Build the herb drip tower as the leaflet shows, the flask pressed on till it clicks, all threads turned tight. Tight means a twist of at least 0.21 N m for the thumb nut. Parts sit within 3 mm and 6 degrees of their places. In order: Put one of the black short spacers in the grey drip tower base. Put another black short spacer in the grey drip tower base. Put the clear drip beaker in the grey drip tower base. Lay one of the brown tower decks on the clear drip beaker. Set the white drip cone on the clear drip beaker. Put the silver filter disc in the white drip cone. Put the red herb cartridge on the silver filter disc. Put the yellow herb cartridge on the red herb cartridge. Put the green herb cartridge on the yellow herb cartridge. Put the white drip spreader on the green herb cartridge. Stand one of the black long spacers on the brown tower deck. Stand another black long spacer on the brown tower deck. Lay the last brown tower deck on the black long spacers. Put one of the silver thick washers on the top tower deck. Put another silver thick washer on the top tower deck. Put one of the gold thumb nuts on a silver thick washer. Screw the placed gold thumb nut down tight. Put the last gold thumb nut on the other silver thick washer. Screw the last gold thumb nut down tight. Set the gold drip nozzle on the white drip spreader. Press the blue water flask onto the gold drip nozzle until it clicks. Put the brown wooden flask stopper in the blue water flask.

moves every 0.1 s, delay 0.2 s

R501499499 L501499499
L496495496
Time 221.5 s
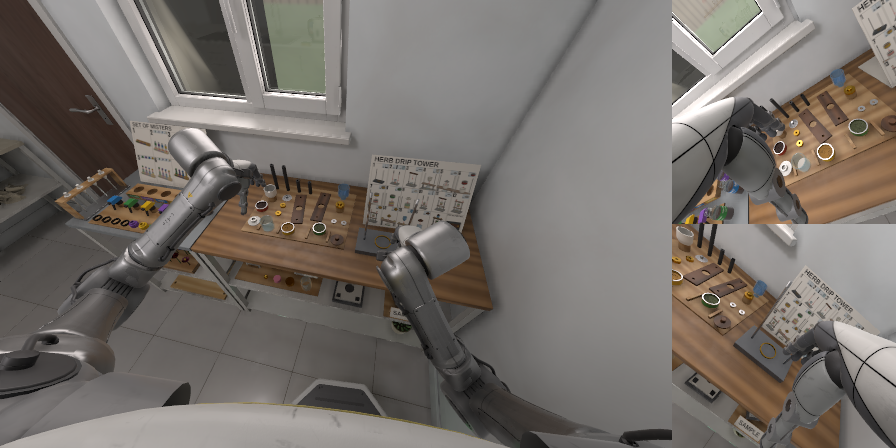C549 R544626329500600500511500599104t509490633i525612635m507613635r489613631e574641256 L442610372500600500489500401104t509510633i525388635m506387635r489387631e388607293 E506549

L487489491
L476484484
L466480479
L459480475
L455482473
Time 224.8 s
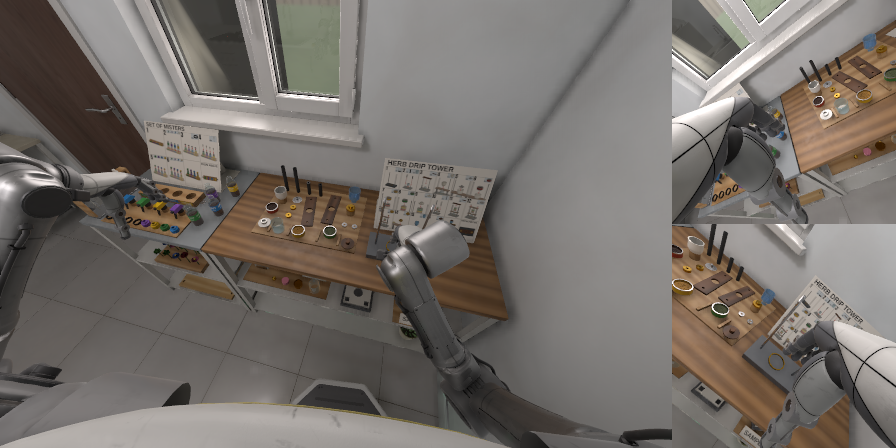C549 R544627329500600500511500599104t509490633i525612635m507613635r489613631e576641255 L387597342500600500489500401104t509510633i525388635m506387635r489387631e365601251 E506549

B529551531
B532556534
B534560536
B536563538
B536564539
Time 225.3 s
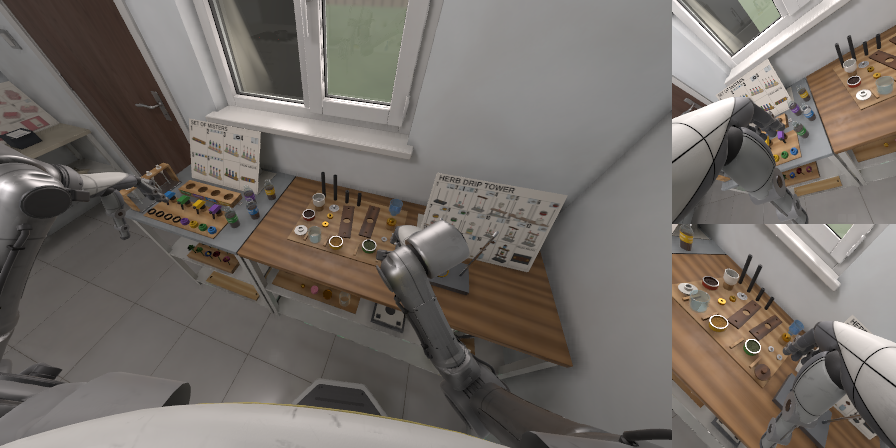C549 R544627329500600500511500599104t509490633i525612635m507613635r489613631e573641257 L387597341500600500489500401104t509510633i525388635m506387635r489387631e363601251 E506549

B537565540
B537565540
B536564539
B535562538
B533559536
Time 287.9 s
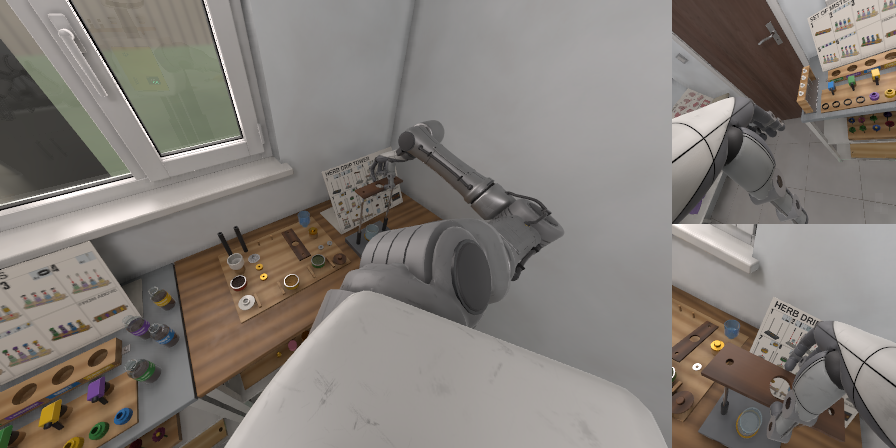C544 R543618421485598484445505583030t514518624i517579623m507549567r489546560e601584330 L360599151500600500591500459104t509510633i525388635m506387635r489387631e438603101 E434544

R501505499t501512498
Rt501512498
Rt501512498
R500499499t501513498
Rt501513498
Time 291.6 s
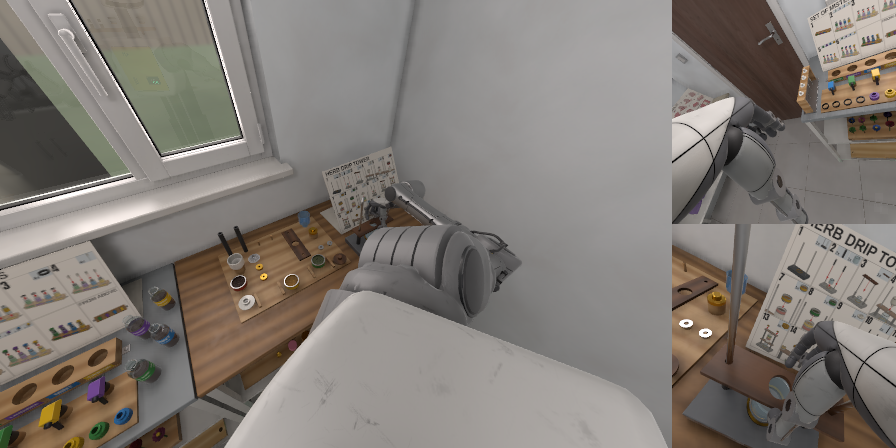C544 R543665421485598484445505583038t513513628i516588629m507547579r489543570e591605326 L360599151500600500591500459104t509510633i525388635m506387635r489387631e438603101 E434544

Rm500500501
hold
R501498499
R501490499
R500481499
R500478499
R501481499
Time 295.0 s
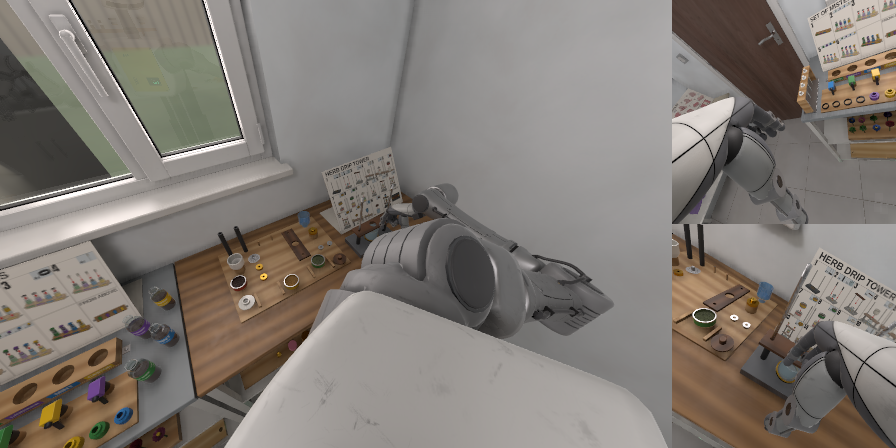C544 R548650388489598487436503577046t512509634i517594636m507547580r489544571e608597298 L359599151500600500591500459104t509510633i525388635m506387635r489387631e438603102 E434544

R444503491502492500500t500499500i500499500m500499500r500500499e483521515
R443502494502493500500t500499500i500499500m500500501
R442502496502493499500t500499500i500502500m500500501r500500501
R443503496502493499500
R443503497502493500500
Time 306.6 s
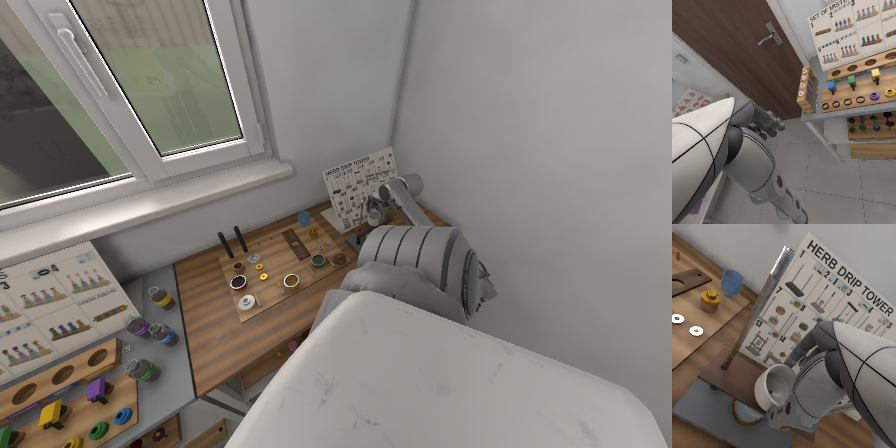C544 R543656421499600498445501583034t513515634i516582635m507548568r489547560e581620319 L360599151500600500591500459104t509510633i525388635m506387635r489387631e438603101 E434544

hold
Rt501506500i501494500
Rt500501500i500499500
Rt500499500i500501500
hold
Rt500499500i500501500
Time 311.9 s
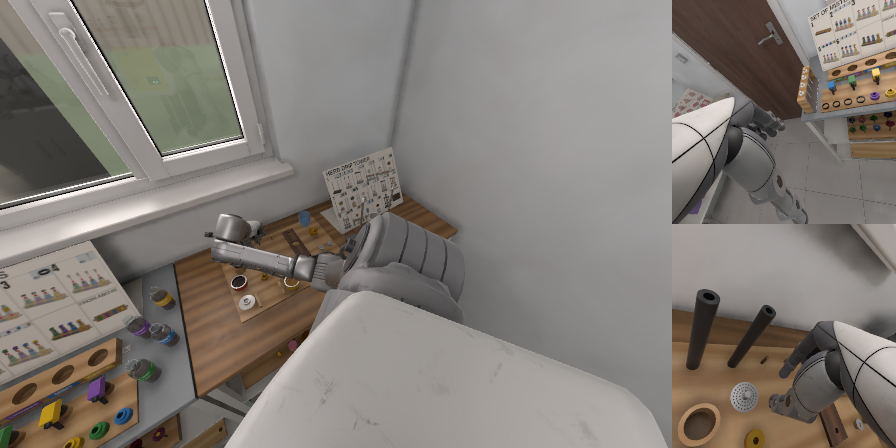C544 R420670393501600500508500600013t515530634i516572635m507547580r489544572e498631333 L360599151500600500591500459104t509510633i525388635m506387635r489387631e440603101 E434544

hold
hold
hold
R501500500
R501500501
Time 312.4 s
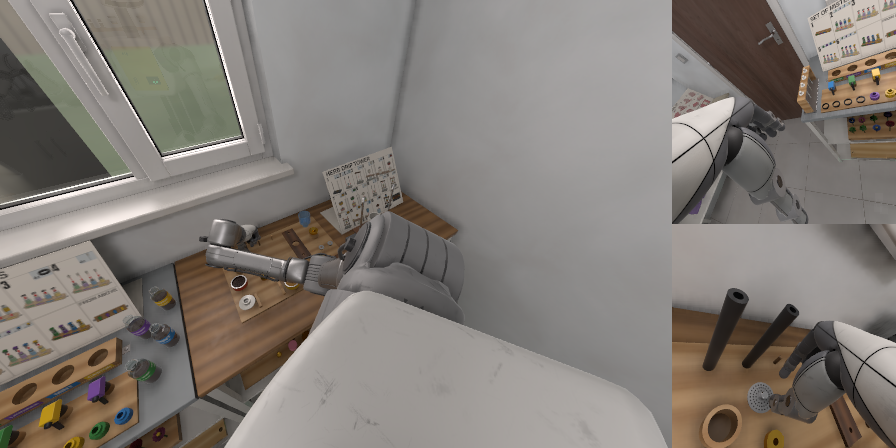C544 R417672393500600500509500600013t515530634i516572635m507547580r489544572e497631333 L360599151500600500591500459104t509510633i525388635m506387635r489387631e440603101 E434544

hold
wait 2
R502509501
R502518501
R502523501
R502521501
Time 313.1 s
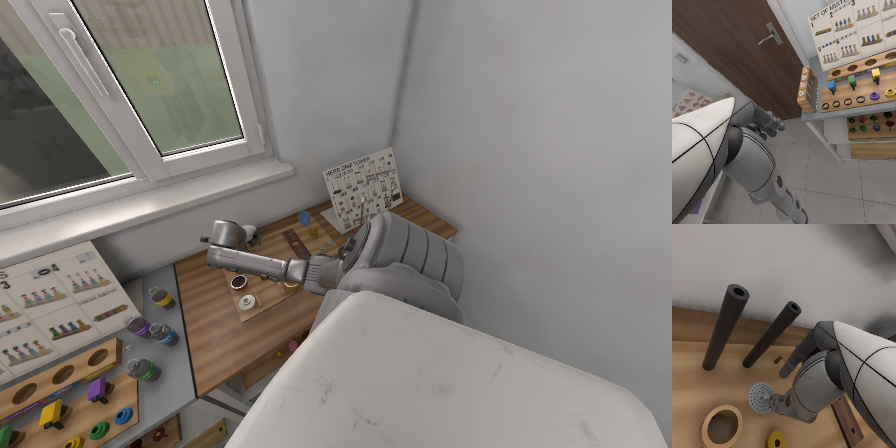C544 R417677393500600500509500600013t515530634i516572635m507547580r489544572e497631332 L360599151500600500591500459104t509510633i525388635m506387635r489387631e440603101 E434544

R502518500
R502514500t500501500i500498500
R501508500t501504500i500495500
R501504501i500495500
Rt500504500i500495500
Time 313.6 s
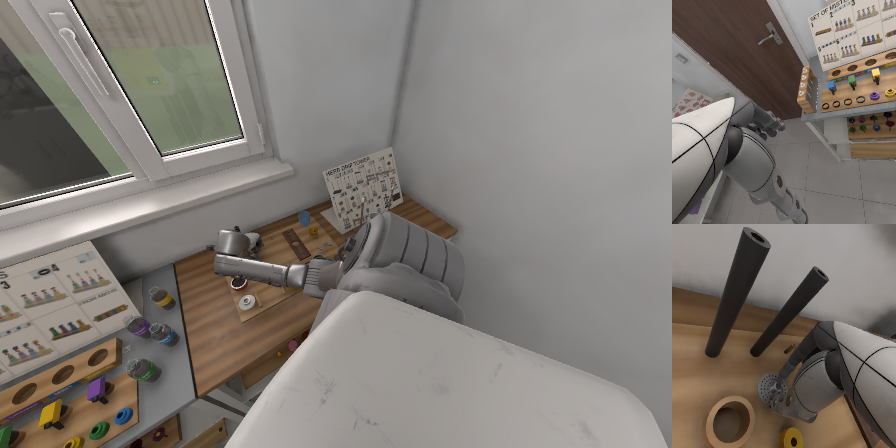C544 R418685393500600500509500600009t516532634i517568636m507547580r489544572e496632331 L360599151500600500591500459104t509510633i525388635m506387635r489387631e440603101 E434544

Rt501503500i501495500
Rt501503500i501494500
Rt501503500i501494500
Rt500503500i500494500
Ri500496499r500500499
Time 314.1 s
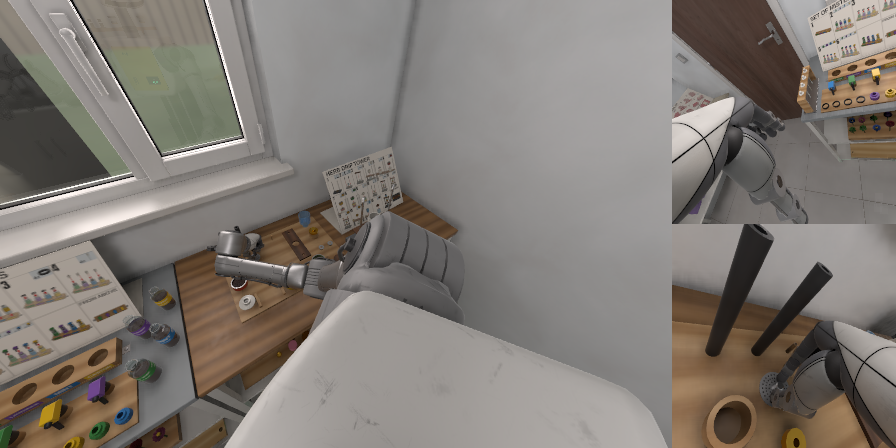C544 R418685394500600500509500600002t516536634i517562636m507547580r489544572e496632331 L360599151500600500591500459104t509510633i525388635m506387635r489387631e440603101 E434544

Rt500506498i501493497m500500498r500500498
Rt501511496i502490495m500500496r500500497
Rt501511496i502490496r500500497
Rt501512497i502489496m500500497r500500497
Rt501511497m500500497r500500497
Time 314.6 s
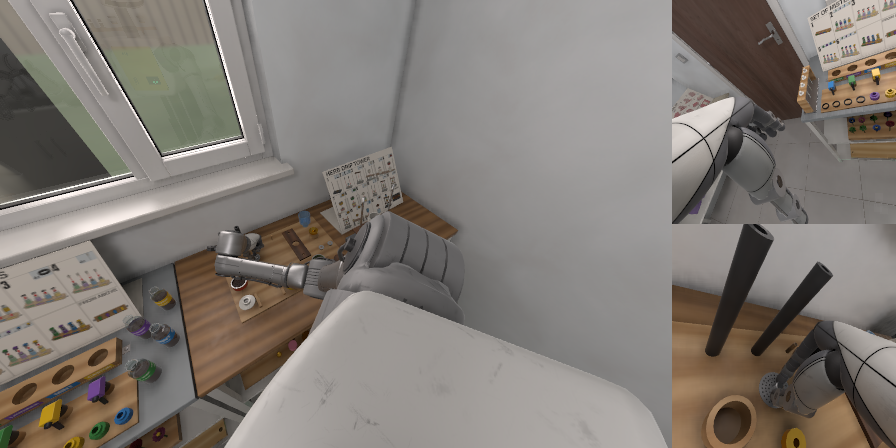C544 R418685393500600500509500600001t516537634i518560635m507547577r489544568e496632330 L360599151500600500591500459104t509510633i525388635m506387635r489387631e440603101 E434544

Rt501511497m500500497r500500497
R501498500t501511497i502488496m500500497r500501497
R502490500t501511497m500500497r500501497
R505482501t501511497m500500497r500501497
R517478504500499500500t501511497m500500497r500501497
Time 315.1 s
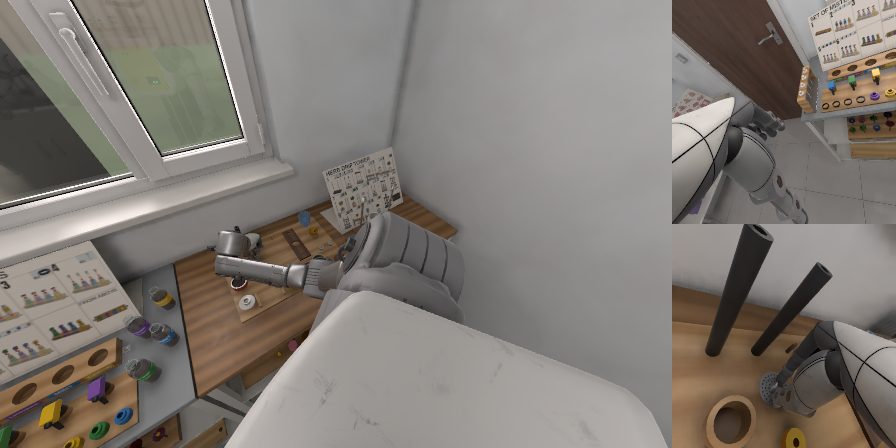C544 R418684393500600500509500600001t516537634i518560636m507548572r489545564e497632331 L360599151500600500591500459104t509510633i525388635m506387635r489387631e440603101 E434544

R532480507500498500500t501511497m500500497e530502509
R546483511500498500500t501511497m500501497r500501499e542503510
R552485515500498500500t501511497e546501510
R553483519499497500500t501511497
R550478522499496499500t501511497
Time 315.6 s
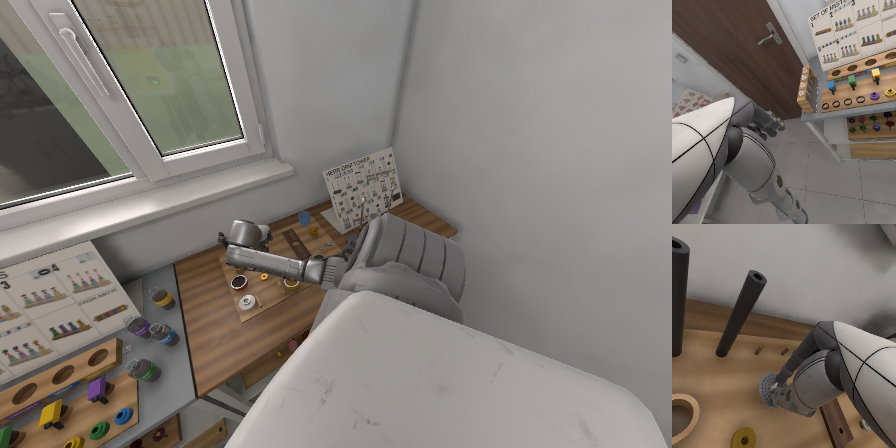C544 R434674398499600501506499600001t516537634i518560636m507549568r489546561e513633334 L360599151500600500591500459104t509510633i525388635m506387635r489387631e440603101 E434544

R547474524500496499500t501511497
R544472525500496500500t501511497
R543470527500496500500
R543468528500496500500e534482518
R542468527500496500500e534480517
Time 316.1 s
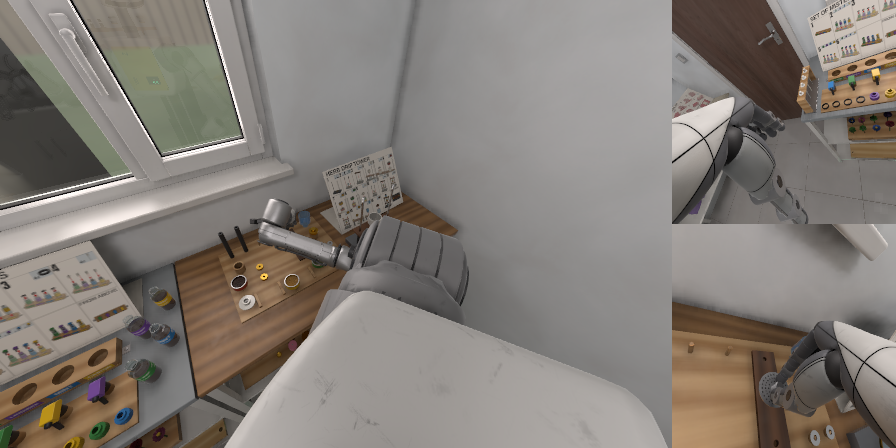C544 R458662410500600500499500600001t516537634i518560636m507549568r489546561e534629340 L360599151500600500591500459104t509510633i525388635m506387635r489387631e439603101 E434544

R541468526500496500500e532479515
R541467524500495500500
R542466521500495500500
R544465517500496499500
R546465515500496499500
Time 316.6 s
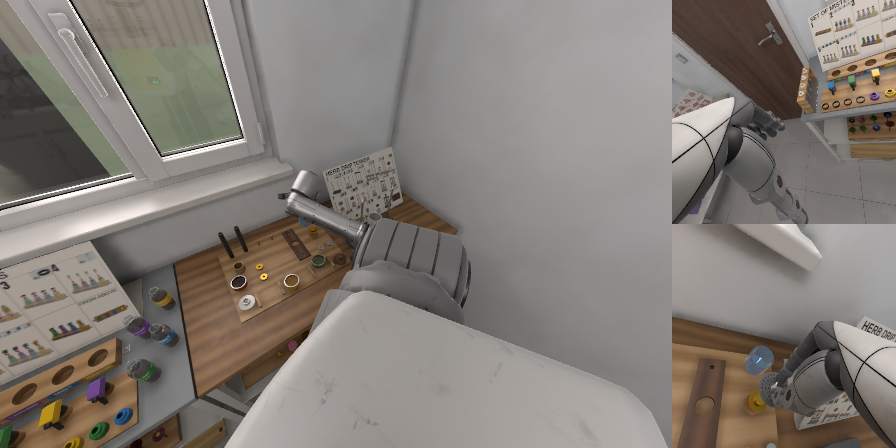C544 R478645422500600500490500600001t516537634i518560636m507549568r489546561e551618347 L360599151500600500591500459104t509510633i525388635m506387635r489387631e439603101 E434544

R546465511500495500500
R547465507500495500500
R547465503500496500500
R547465500500496500500
R548466497500496500500
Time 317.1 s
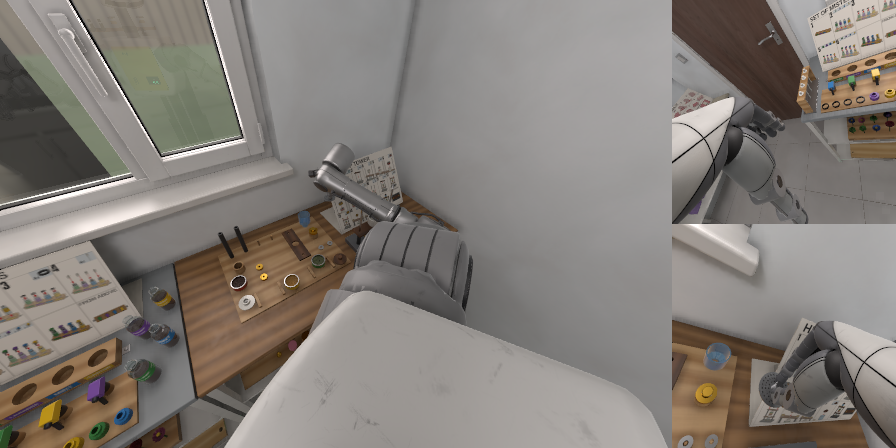C544 R502628428500600500482500598001t516537634i518560636m507549568r489546561e569608347 L360599151500600500591500459104t509510633i525388635m506387635r489387631e439603101 E434544

R548467493500496500500
R550472491499496500500
R552479489499495499500
R551497489500495499500
R547516490500496500500
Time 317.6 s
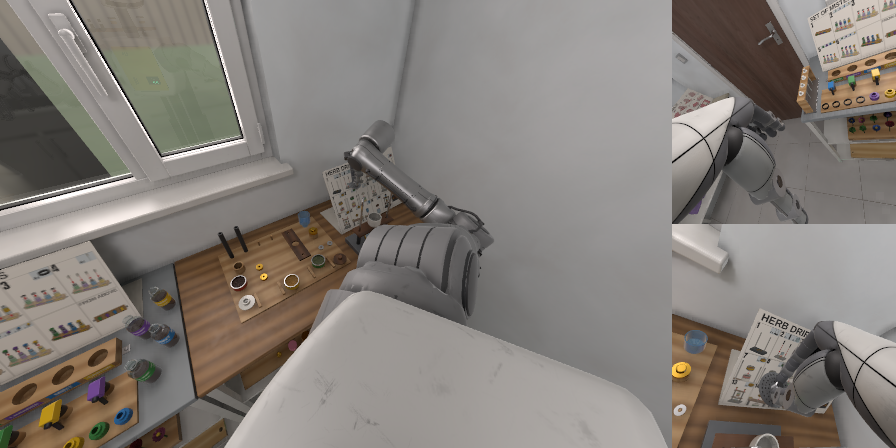C544 R529612424500600500474500596001t516537634i518560636m507549568r489546561e585600339 L360599151500600500591500459104t509510633i525388635m506387635r489387631e439603101 E434544

R537536493499497500500
R525547495499498500500
R514552497500498499500
R508550498
R503539498
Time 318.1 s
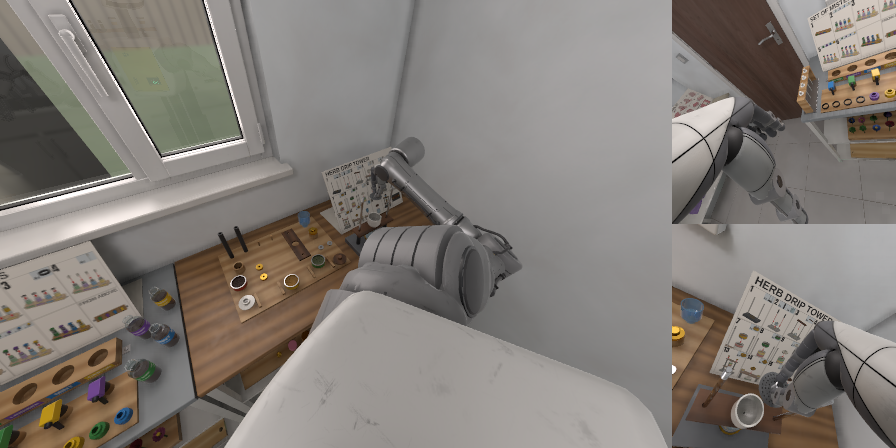C544 R543630421500600500469500595001t516537634i518560636m507549568r489546561e591607324 L360599151500600500591500459104t509510633i525388635m506387635r489387631e438603101 E434544

R501528498
R500514499
hold
hold
hold
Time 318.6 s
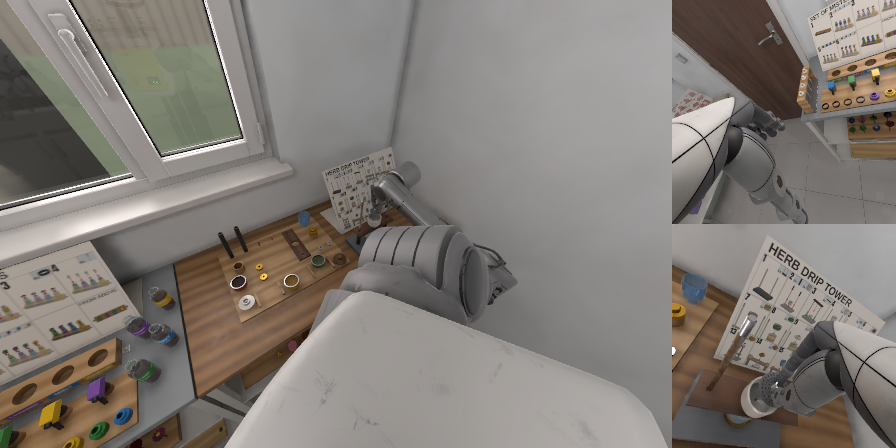C544 R544643421501600500469500595001t516537634i518560636m507549568r489546561e589612320 L360599151500600500591500459104t509510633i525388635m506387635r489387631e438603101 E434544

hold
hold
R500498499500500501500
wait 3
R501507500
R501515500
R501518500499500500500t502512496i501489496
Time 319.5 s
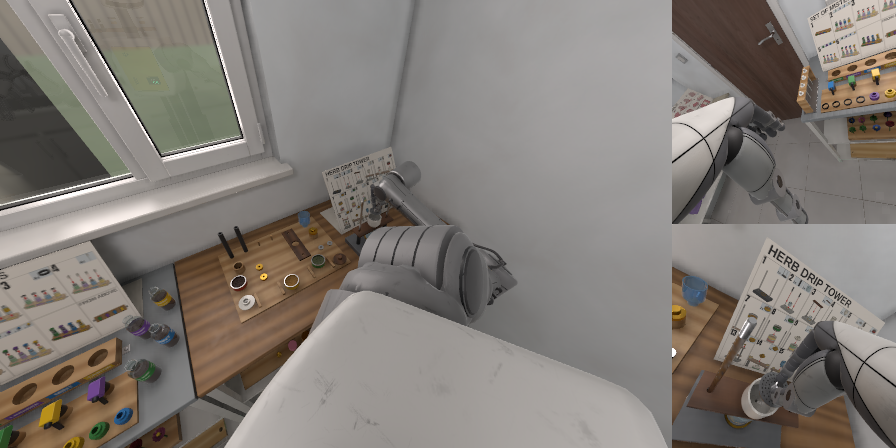C544 R543643421500600500469500595001t516537634i518560636m507549568r489546561e589612320 L360599151500600500591500459104t509510633i525388635m506387635r489387631e439603101 E434544

R502517500
R501515500
R501513499
R501512499
R501510500
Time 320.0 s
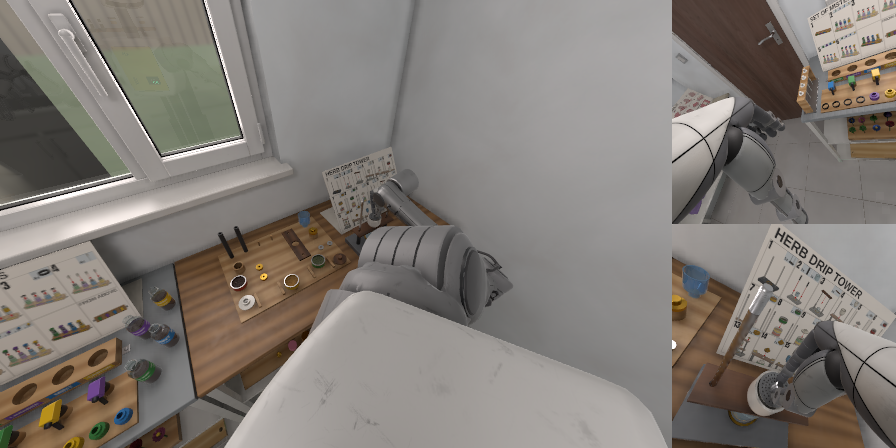C544 R544652421500600499469501595001t516538634i517560636m507549568r489546561e587615319 L360599151500600500591500459104t509510633i525388635m506387635r489387631e439603101 E434544

R500507500
hold
hold
R501499499
hold
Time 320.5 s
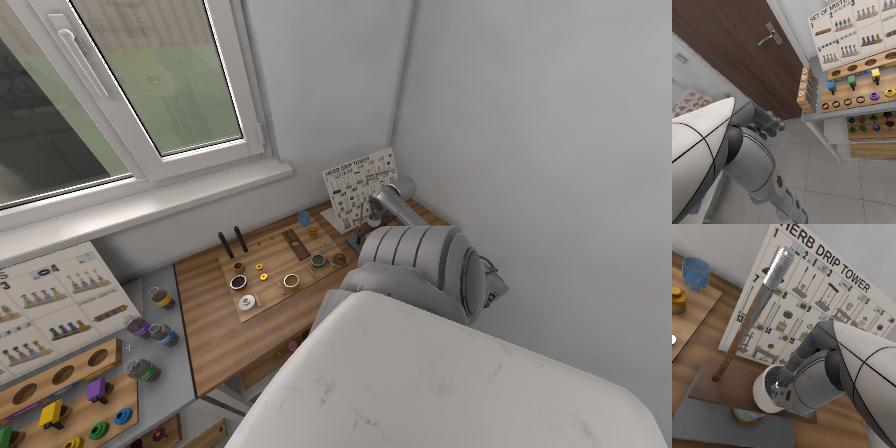C544 R544656421500600499469501595001t516538634i517560636m507549568r489546561e586617318 L360599151500600500591500459104t509510633i525388635m506387635r489387631e439603101 E434544

hold
Rt501506498i501494498
R501499500t500501500i500499500
Rt500499500i500501500
hold
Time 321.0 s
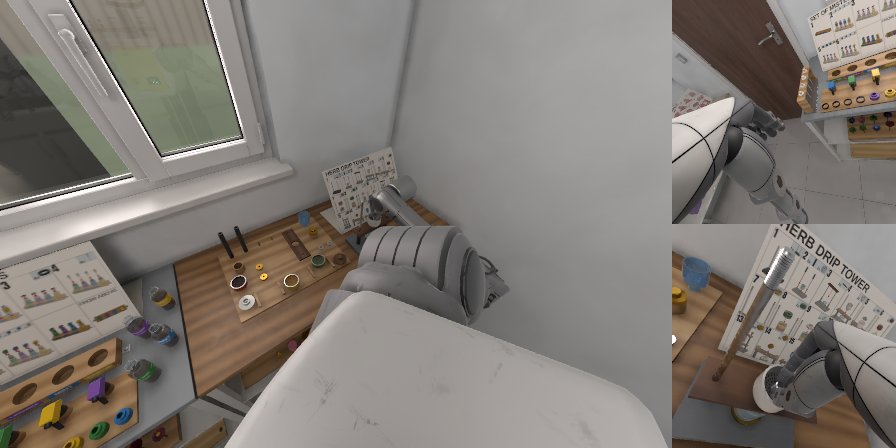C544 R544656421500600499469501595002t516537634i517561636m507549568r489546561e586616318 L360599151500600500591500459104t509510633i525388635m506387635r489387631e439603101 E434544

R501499499t500499500i500501500
Rt500499500i500502500
Rt499496500i499504500
Ri499504500
Rt499495500i499505500
